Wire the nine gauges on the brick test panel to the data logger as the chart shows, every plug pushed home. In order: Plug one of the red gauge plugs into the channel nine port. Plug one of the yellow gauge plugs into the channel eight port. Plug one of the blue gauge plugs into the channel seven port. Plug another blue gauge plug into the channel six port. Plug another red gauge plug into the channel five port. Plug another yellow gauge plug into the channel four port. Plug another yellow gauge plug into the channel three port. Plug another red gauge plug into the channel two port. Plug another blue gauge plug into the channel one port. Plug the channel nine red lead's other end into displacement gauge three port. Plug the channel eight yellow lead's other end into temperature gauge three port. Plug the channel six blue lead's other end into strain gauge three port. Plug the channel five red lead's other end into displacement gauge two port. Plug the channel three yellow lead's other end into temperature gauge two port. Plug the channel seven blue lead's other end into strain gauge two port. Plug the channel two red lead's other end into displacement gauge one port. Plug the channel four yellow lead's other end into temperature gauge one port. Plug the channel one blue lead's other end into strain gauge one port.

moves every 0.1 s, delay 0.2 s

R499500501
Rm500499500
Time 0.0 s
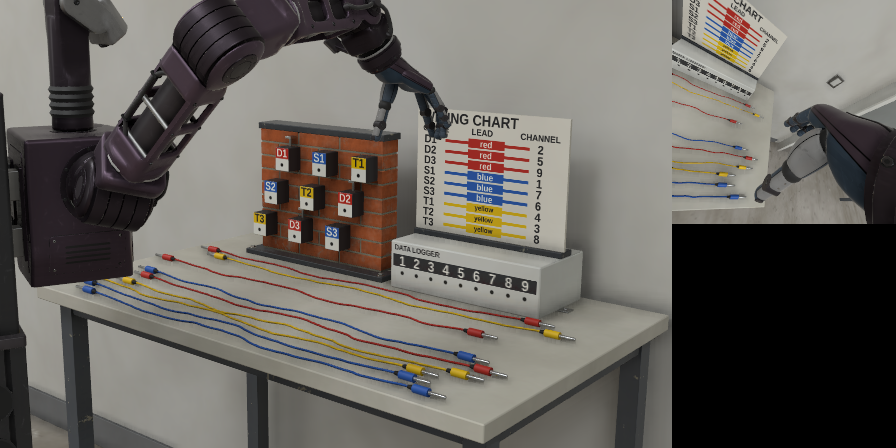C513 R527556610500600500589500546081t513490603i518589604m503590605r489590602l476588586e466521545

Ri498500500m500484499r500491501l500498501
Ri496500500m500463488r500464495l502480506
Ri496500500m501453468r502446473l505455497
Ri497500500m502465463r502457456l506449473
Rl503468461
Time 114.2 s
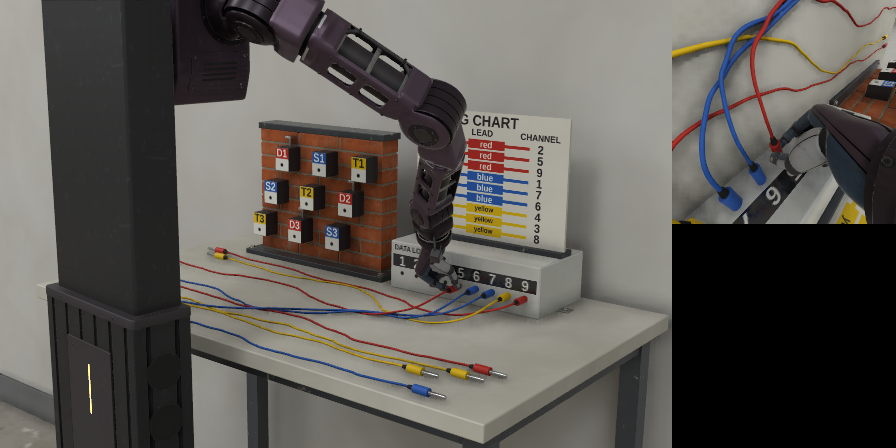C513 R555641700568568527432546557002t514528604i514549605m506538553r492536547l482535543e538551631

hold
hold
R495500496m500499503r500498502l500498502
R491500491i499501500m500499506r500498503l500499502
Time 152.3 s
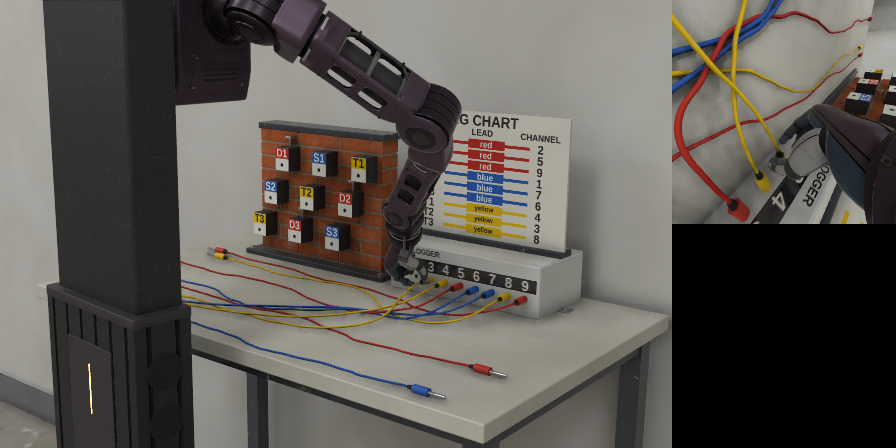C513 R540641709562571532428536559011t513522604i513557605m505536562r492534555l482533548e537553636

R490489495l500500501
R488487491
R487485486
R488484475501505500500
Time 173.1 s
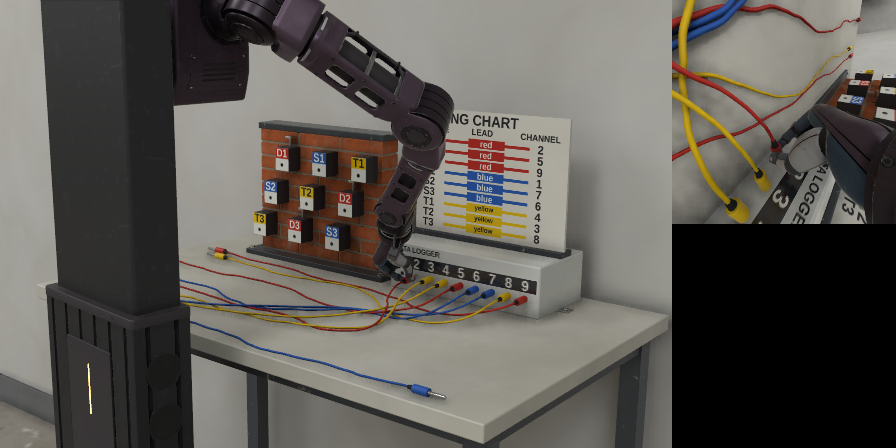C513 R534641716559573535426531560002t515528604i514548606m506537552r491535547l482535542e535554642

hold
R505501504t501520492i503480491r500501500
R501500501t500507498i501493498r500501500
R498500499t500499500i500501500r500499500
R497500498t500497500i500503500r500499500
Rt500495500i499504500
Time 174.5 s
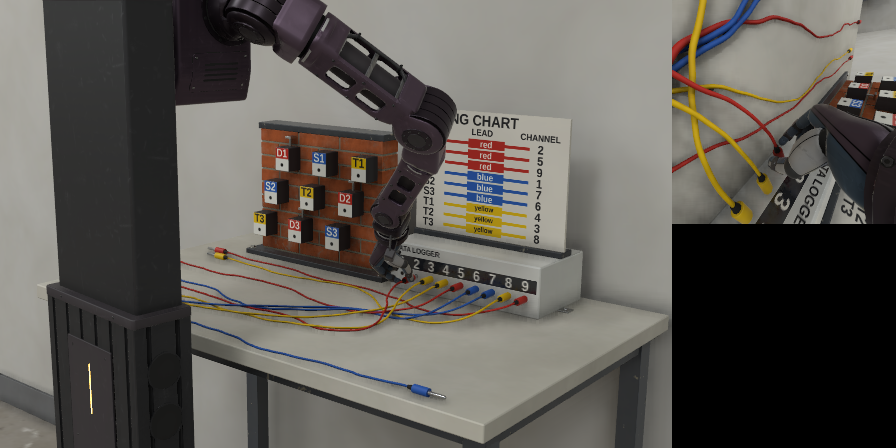C513 R532641713559573535426531560010t513523604i513556606m506536558r492534553l482533547e535555639

Rl500500501
Rt500504500i501493500m500501502l501500503
Rm500501502
Rt500504500i501493499
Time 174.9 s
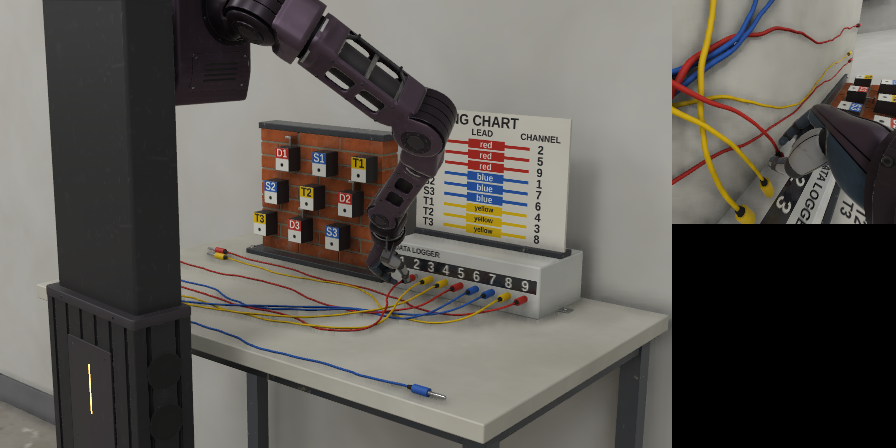C513 R531641712559573535426531560009t513524604i513556606m505535561r492534555l481533548e535555637

Rt500504500i501493499
Rt500504500
Rt499504500i500496500
Rt500504500i500501500
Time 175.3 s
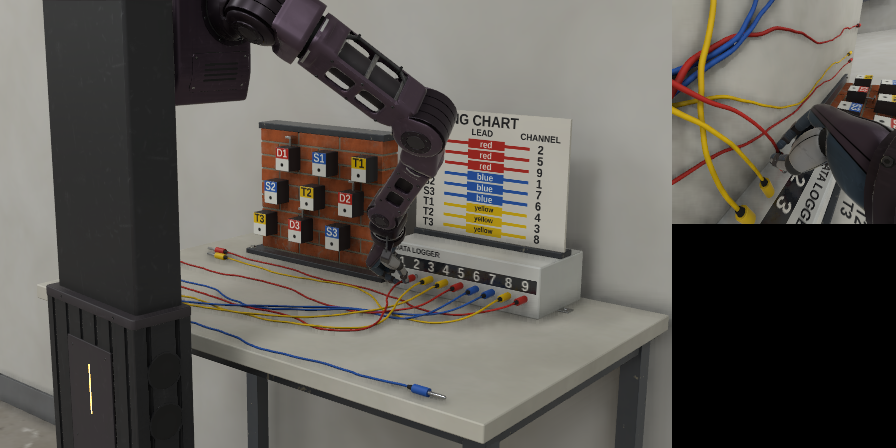C513 R531641712559573535426531560001t513528604i514547605m505536562r492534555l482533550e535555637

Rt500505498i501495498
Rt501513496i502487495m500500498r500501498l500500498
Rt502518492i504480491m500500497r500500497
Rt502519492i504480491
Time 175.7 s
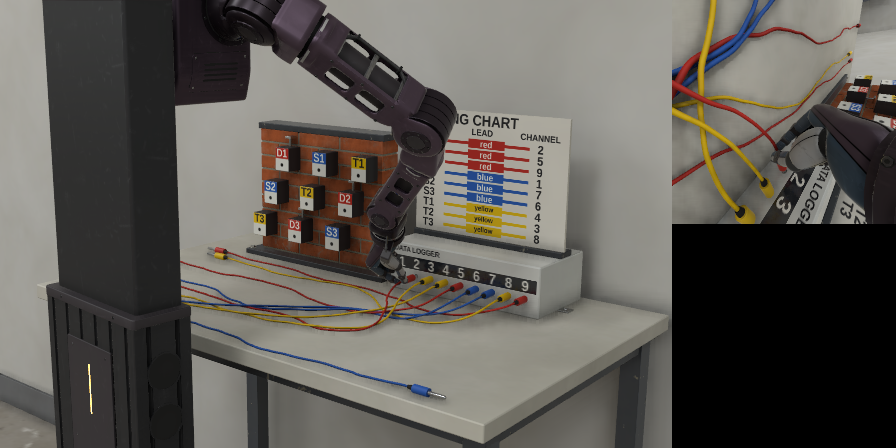C513 R531641712559573535426531560000t513531605i514546606m505536562r492534555l482533550e535555637

Rt501516494i503484493m500500497r500500498l501500498
Rt501509497i502490497r500500498
Rt500507498i501492498m500500497r500500498l500500498
R500500501i501492497r500500498l500500498
R503500503t500509497i501491497m500500498
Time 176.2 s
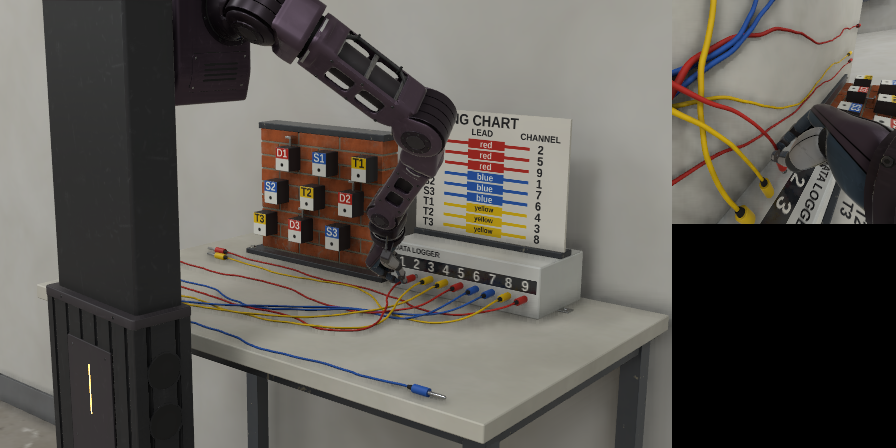C513 R531641712559573535426531560000t513531604i514544605m505537558r492534552l483533547e535555637

R506500506r500501499l500501499
R508500508t500510497
R509500510t500511497i502489496
R511500511t499512496i502488495
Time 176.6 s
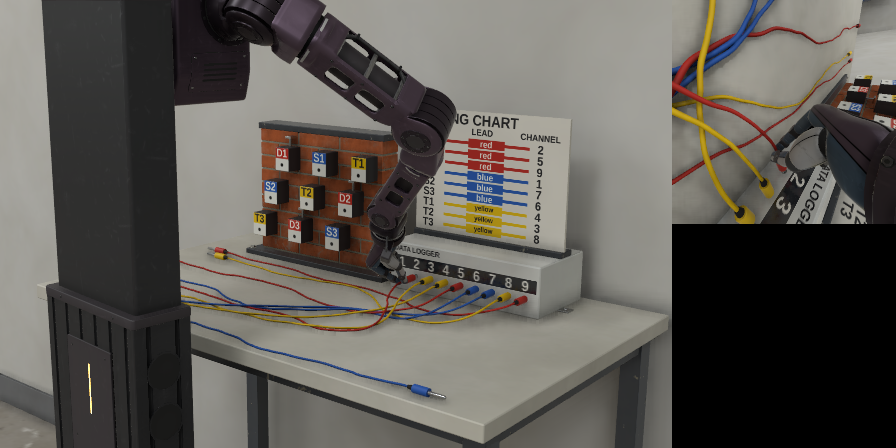C513 R531641712559573535426531560000t514531605i514544606m505537556r492534550l482534545e535555638

R512500512t499514496i503486495
R512501512t499515495i503485494r500501500
R513501512t499516494i501483493
R511502510t496518493m500501499r500501499l500500499
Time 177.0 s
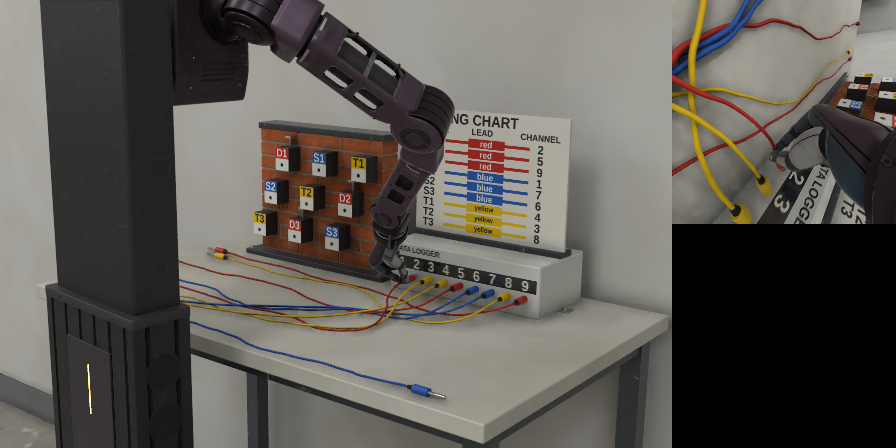C513 R532641714559573535426531560000t516530605i516545606m505537556r492534550l482534545e535554640

Rt495518493i495481491
Rt498519492i501478490m500501499
R505499506
Rt500521491i503478489m500500498r499501499l500501499
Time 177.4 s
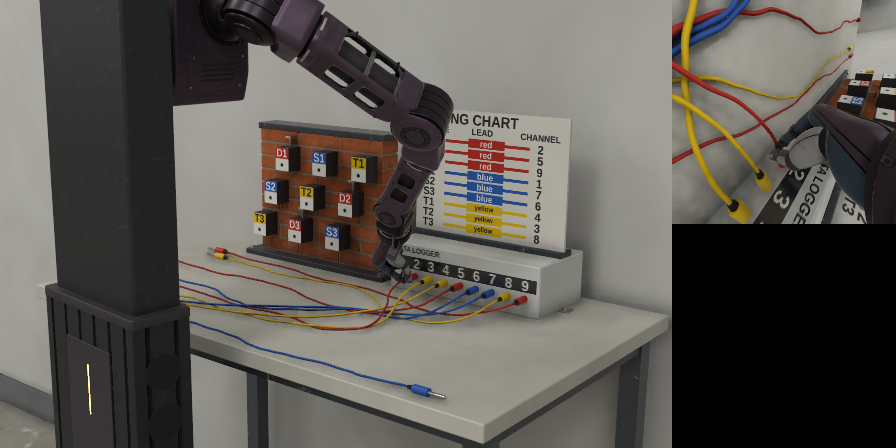C513 R534641716559573534426531560000t515532605i514546606m505537555r492535549l482534544e535554643

R502499503t499518493i502480491m500500499r499500499l500500499
R499500500t498507497i500492496m500499503r500500502l501499502
R497500499t498495499i499506499m500500505r500498505l500499503
Rt498491500i498510499m500498507r500499504l501499505
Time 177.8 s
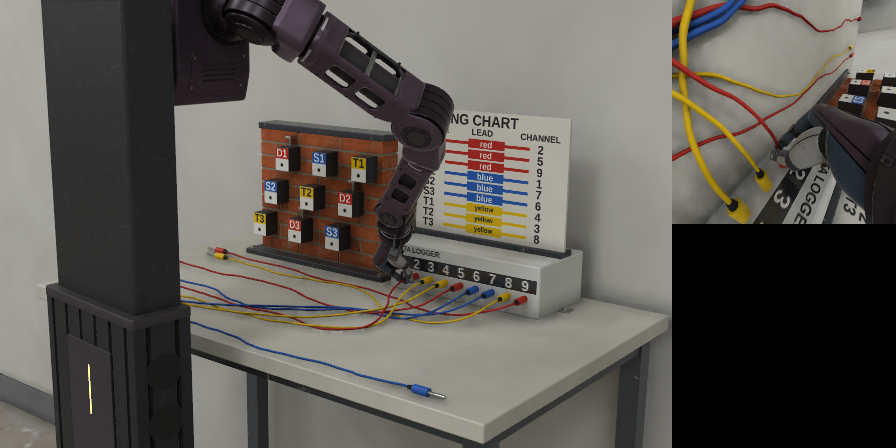C513 R534641716559573534426531560000t515532605i515545606m505538553r491536548l481535544e535554643

Rt498491500i498511499l500499504
R498499499t499493500m500499503r500500502
Rt500498500i500503500
Rm500501501r500500502
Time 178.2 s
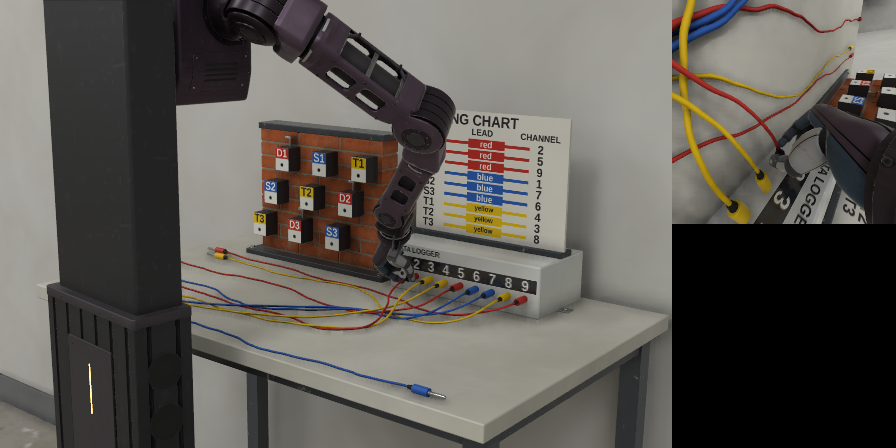C513 R534641716559573535426531560007t513525604i513554605m505536561r491534552l482533548e535554641

Rl501500501
Ri500499500
R497497499r500499501
R494494498
R491490496
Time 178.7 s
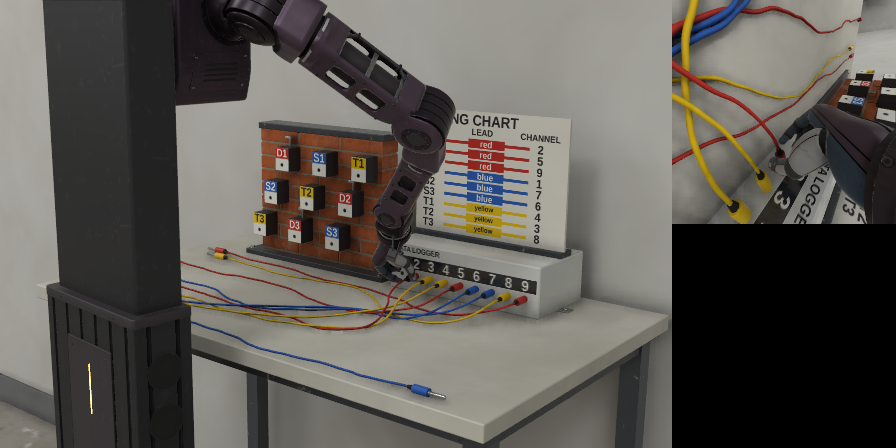C513 R534641715559573535426531560011t513522604i513557605m506536562r491534555l482533550e535554641

R489488494
R487486488
R486485480501501500500
R486485469502508500500e501501463
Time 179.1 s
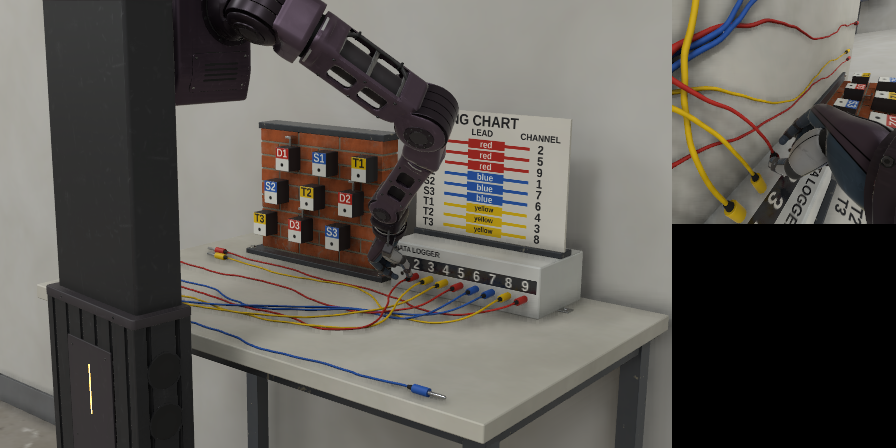C513 R531638714559573535426531560011t513522604i513556605m506536562r492533556l482533550e536553639

R487485458503516500500e495506451
R490486447504520500500e490506442
R492487438505521500500e486503436
R494489434505521500500e484497437
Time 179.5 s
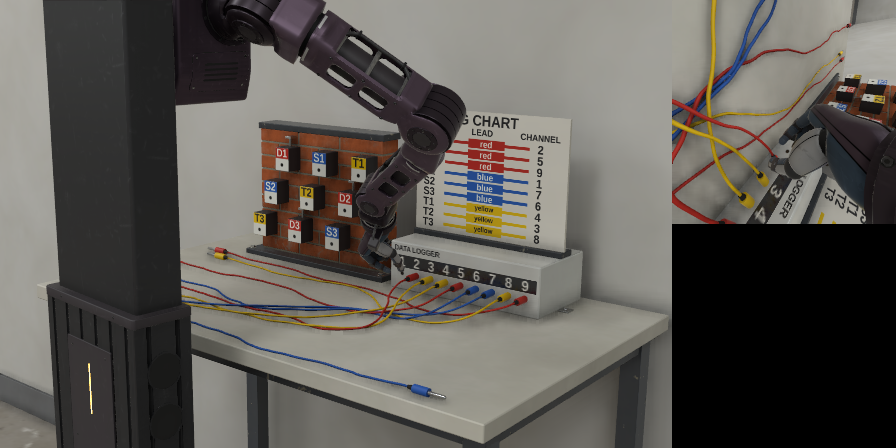C513 R526632703562572531432530567011t513522604i513556605m506536562r492533556l482533550e537553626

R496491433505522500500e483493441
R498493432505522500500e483488447
R499495432505522499500e485483452
R500496432505522499500
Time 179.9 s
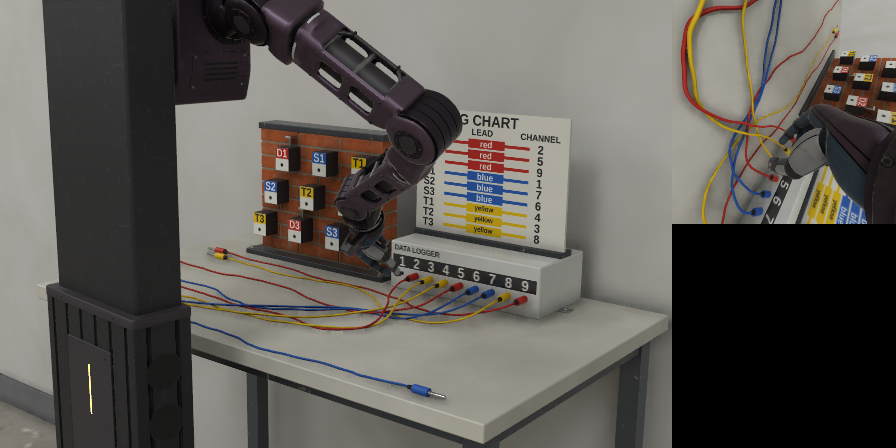C513 R525628678568572517454524585011t513522604i513556605m506536562r492533556l482533550e532553602

R500498432505521500500
R502499432505522500500
R502500432504521500500
R503501432504522500500
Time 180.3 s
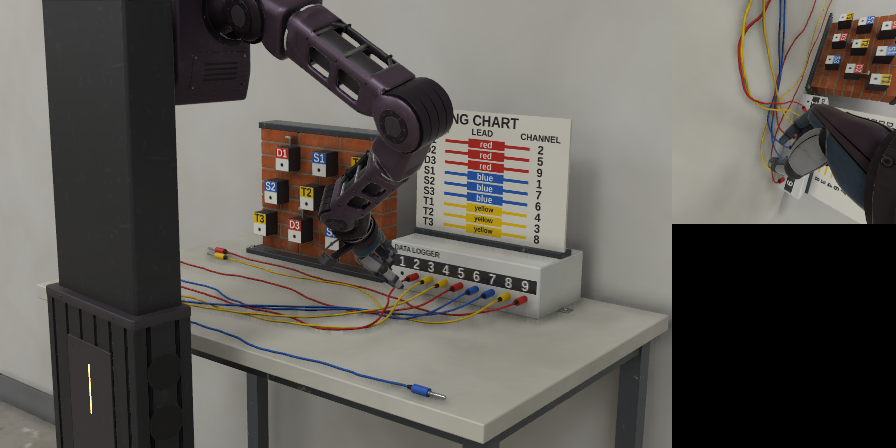C513 R526626651570571501480518596011t513522604i513556605m506536562r492533556l482533550e527546585

R503503433504521500500
R504505433505522500500
R504507434505521500500
R505510440504522500500
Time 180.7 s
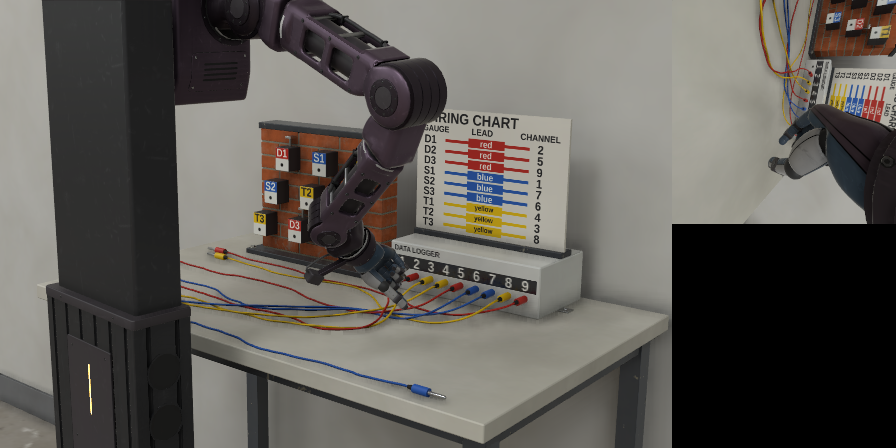C513 R527627624568572486508512599011t513522604i513556605m506536562r492533556l482533550e524538577

R504512448504522500500
R503515460504522500500
R503516470504521500500
R502516482504522500500
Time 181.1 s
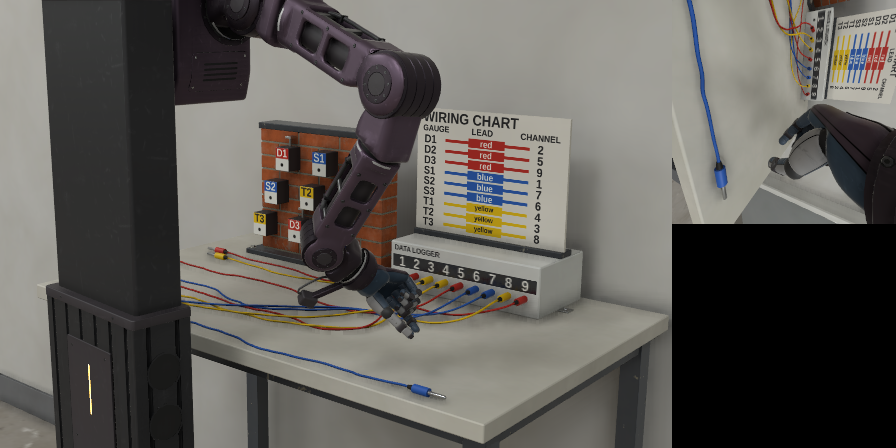C513 R530630600562574473535505593011t513522604i513556605m506536562r492533556l482533550e522536573

R501514492504520501500
R500509498503514501500
R500503501501506500500
R500500501
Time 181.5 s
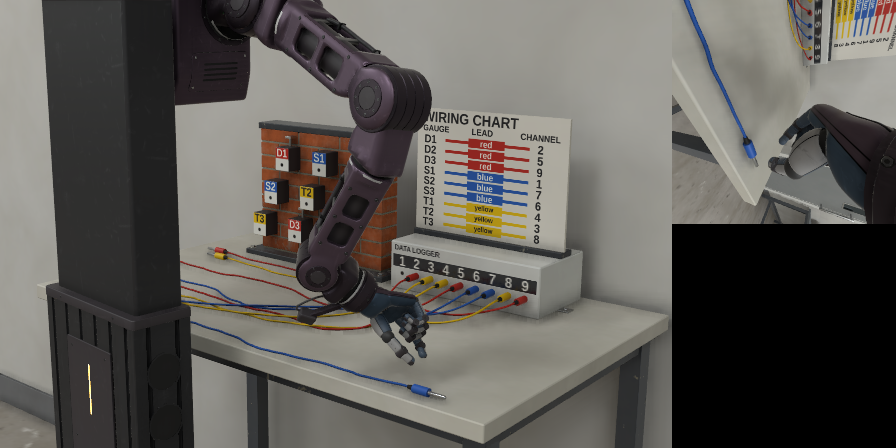C513 R530636591552576461560500580011t513522604i513556605m506536562r492533556l482533550e519541573

hold
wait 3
R501499502
hold
R501500502
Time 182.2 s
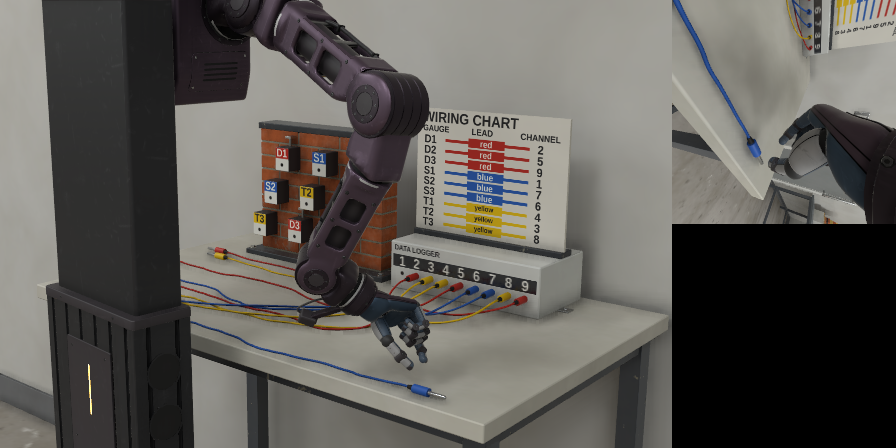C513 R530637590550577459564499577011t513522604i513556605m506536562r492533556l482533550e518542574

hold
hold
hold
R502508499
R504516497
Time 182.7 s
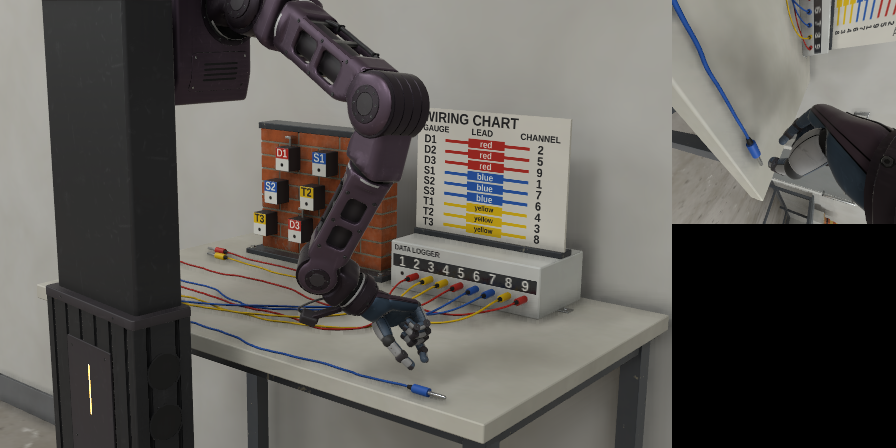C513 R531637591550577459564499577011t513522604i513556605m506536562r492533556l482533550e518542574

R504521497
R503520498
R501517500
R500513500
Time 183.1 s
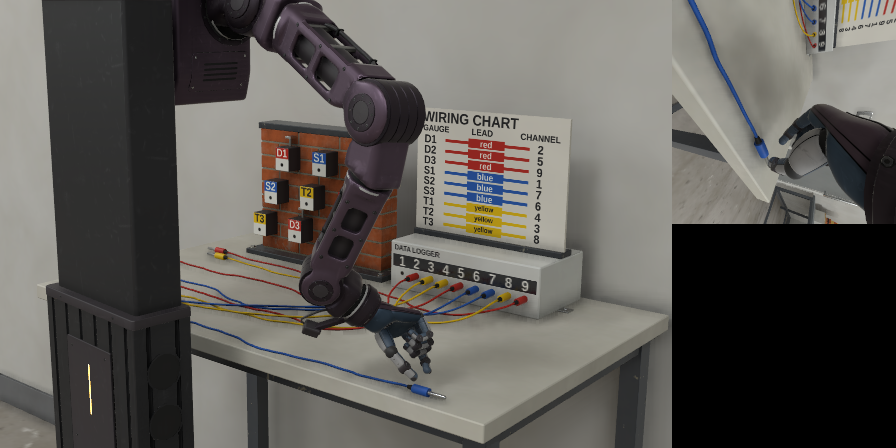C513 R532642589550577459564499577011t513522604i513556605m506536562r492533556l482533550e517546575

hold
hold
R500500501
Rt500504500i500497500
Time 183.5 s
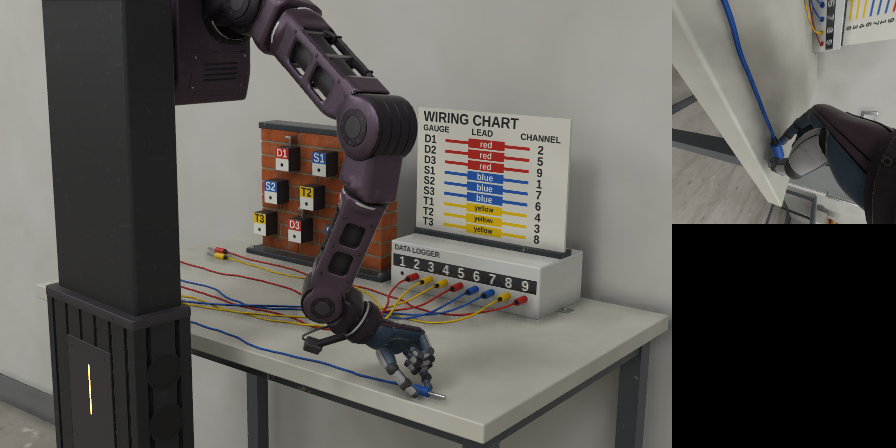C513 R532648589550577459564499577011t513522604i513556605m506536562r492533556l482533550e515550576

hold
Rt500504500i500497500
Rt500504500i500496500
Rt500504500
Rt500504500i500496500
